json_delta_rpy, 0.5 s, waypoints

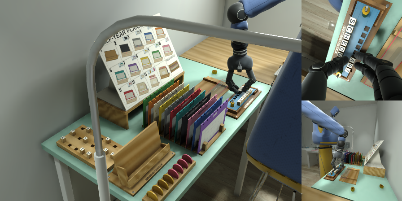R 491 -477 56, -13 -9 -99, 90 41 -15, 14, tips 0 -19 176, 15 17 178, -15 18 178. Base. Camera -74 765 856, 56 -61 -56, -74 -67 0

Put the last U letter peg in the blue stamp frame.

{"arm": {"position": {"x": 9.9, "y": 39.1, "z": 50.0}, "rotation": {"roll": 0.5, "pitch": -0.3, "yaw": 14.9}, "grip": 0.13, "thumb": {"thumb_x": 0.0, "thumb_y": -2.0, "thumb_z": 0.0}, "index": {"index_x": 0.0, "index_y": 2.9, "index_z": -0.5}, "middle": {"middle_x": 0.0, "middle_y": 2.7, "middle_z": -0.1}}, "base": {"forward": 0.1, "left": 0.1, "turn_left": 0.0}}
